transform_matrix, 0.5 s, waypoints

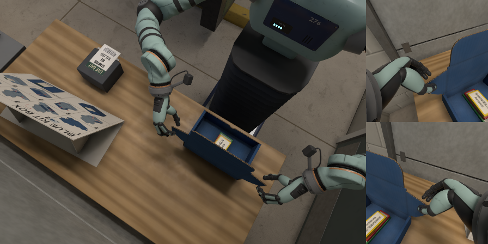R 536 -147 1041, -2 57 -82, 100 1 -2, 18, tips 13 23 104, 18 53 105, 3 55 105. L 535 153 1041, -2 -57 -82, -100 -1 3, 22, tips 13 -22 104, 17 -57 105, 3 -57 105. Base. Camera 704 -40 1732, -27 -13 -95, -54 84 4
right matrix: 0.001 1.000 -0.019 0.536 0.821 0.009 0.570 -0.147 0.571 -0.016 -0.821 1.041; gripper: 0.018; thumb: 0.013 0.023 0.104; index: 0.018 0.053 0.105; middle: 0.003 0.055 0.105
left matrix: 0.022 -1.000 -0.017 0.535 -0.820 -0.008 -0.573 0.153 0.573 0.026 -0.819 1.041; gripper: 0.022; thumb: 0.013 -0.022 0.104; index: 0.017 -0.057 0.105; middle: 0.003 -0.057 0.105
base: 0.000 0.000 0.000

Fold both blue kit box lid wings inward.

right matrix: 0.001 1.000 -0.018 0.535 0.821 0.009 0.571 -0.136 0.571 -0.015 -0.821 1.025; gripper: 0.002; thumb: 0.013 0.029 0.104; index: 0.018 0.042 0.106; middle: 0.003 0.046 0.105
left matrix: 0.021 -1.000 -0.016 0.534 -0.820 -0.008 -0.572 0.142 0.572 0.025 -0.820 1.025; gripper: 0.011; thumb: 0.012 -0.027 0.104; index: 0.017 -0.051 0.105; middle: 0.003 -0.049 0.105
